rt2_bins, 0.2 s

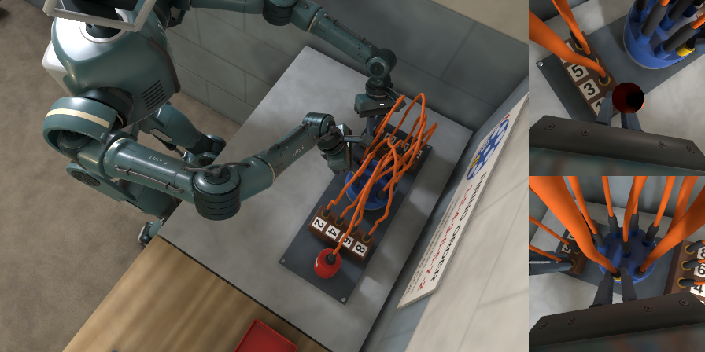R 632 -43 122, 57 8 -81, 16 -99 1, 14. L 676 92 74, 18 -42 -89, -91 -41 0, 15. Base. Camera 481 -600 1139, -6 42 -90, 98 21 3

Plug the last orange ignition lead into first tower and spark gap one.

0 129 128 128 128 128 128 187 129 127 128 128 128 128 186 128 128 128
